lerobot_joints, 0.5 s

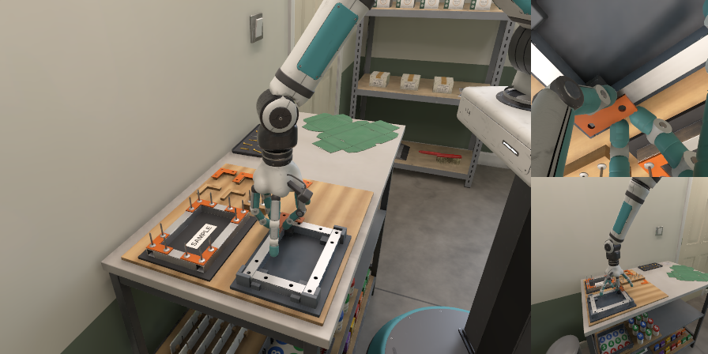R joints -10 43 103 0 34 32, 584 91 56, 0 0 -100, 93 -38 0, 19, tips 0 -18 146, 96 -31 141, 10 14 146, -10 14 146, -96 -31 142. Torso joints 775. Base. Camera 575 779 560, 4 -87 -50, -100 -3 -3
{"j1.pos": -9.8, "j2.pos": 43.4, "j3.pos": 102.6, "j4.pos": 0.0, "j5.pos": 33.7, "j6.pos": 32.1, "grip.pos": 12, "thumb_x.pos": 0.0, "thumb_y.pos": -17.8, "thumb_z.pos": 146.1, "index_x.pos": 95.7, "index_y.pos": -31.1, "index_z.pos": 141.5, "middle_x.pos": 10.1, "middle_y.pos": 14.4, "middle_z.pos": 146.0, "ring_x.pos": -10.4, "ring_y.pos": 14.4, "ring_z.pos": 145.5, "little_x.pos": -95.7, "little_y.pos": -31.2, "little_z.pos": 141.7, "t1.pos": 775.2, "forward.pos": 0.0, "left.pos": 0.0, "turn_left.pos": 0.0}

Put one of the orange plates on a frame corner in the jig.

{"j1.pos": -9.9, "j2.pos": 44.1, "j3.pos": 102.0, "j4.pos": -0.5, "j5.pos": 34.1, "j6.pos": 32.2, "grip.pos": 3, "thumb_x.pos": 0.0, "thumb_y.pos": -13.4, "thumb_z.pos": 144.0, "index_x.pos": 95.8, "index_y.pos": -31.2, "index_z.pos": 141.4, "middle_x.pos": 10.1, "middle_y.pos": 10.4, "middle_z.pos": 144.0, "ring_x.pos": -9.8, "ring_y.pos": 11.5, "ring_z.pos": 144.2, "little_x.pos": -95.4, "little_y.pos": -31.0, "little_z.pos": 141.9, "t1.pos": 775.2, "forward.pos": -0.3, "left.pos": -0.1, "turn_left.pos": 0.0}
